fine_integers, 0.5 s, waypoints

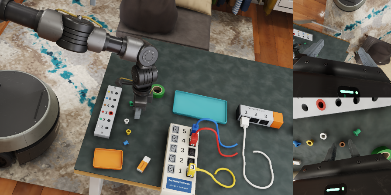R 673 -350 22, 0 0 -100, 0 100 0, 38. L 457 -3 289, 0 0 -100, 0 100 0, 110. Camera 585 -1223 1113, 8 65 -75, 99 3 14
67346,-35008,2202,0,31391,-12,3763,45730,-308,28860,4,-31409,-7,11000

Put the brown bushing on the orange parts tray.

67345,-35010,3002,18,31368,-16,0,45726,-310,28867,5,-31408,-5,11000
